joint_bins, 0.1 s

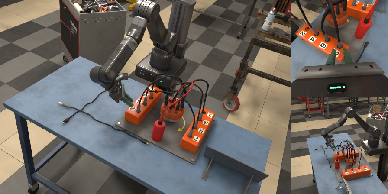R joints 1 56 59 36 93 -132, 590 72 126, -39 59 -71, 83 56 0, 25. Torso joints 500. Base. Camera 1569 529 1028, -73 -29 -62, -46 88 14

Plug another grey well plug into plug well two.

129 124 125 111 125 138 100 128 128 128 128
